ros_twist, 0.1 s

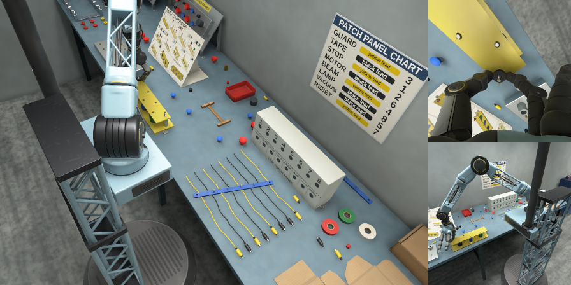R 405 657 103, 0 -1 -100, -68 73 -1, 25, tips 0 -26 176, 30 122 159, 0 22 178, -30 125 157. Base. Camera -128 -698 1228, 41 51 -76, 82 -57 6

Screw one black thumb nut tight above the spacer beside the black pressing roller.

twist: {linear: {x: 0.000, y: 0.000, z: 0.000}, angular: {x: 0.00, y: 0.00, z: -1.40}}
gripper: {position: 0.008}
thumb: {thumb_x: 0.000, thumb_y: 0.061, thumb_z: -0.022}
index: {index_x: 0.000, index_y: -0.046, index_z: 0.025}
middle: {middle_x: 0.000, middle_y: -0.085, middle_z: -0.042}
ring: {ring_x: 0.000, ring_y: 0.000, ring_z: 0.000}
cmd_vel: {linear: {x: 0.000, y: 0.000}, angular: {z: 0.00}}
